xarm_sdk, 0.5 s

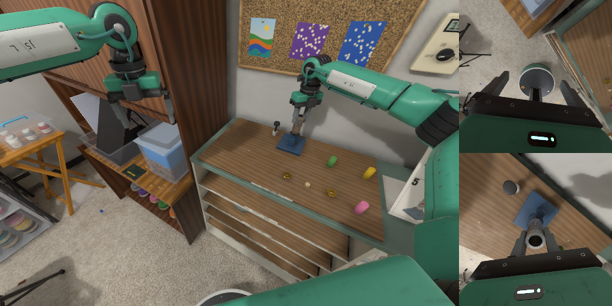R 675 -435 1010, 0 -1 -100, 5 -100 0, 35. L 570 120 1139, 0 0 -100, 0 -100 0, 110. Base. Camera 138 -18 1381, 72 -15 -68, -20 -98 0
right.set_servo_cartesian([675.5, -435.0, 1010.3, 179.7, 0.2, 2.8])
right.set_gripper_position(273)
left.set_servo_cartesian([570.0, 120.4, 1138.7, -179.9, 0.1, 0.0])
left.set_gripper_position(850)
base.move(0.0, 0.0, 0.0)

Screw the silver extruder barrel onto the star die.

right.set_servo_cartesian([674.8, -434.3, 1006.4, 179.7, 0.2, 2.8])
right.set_gripper_position(198)
left.set_servo_cartesian([569.8, 120.7, 1138.7, -180.0, 0.1, 0.0])
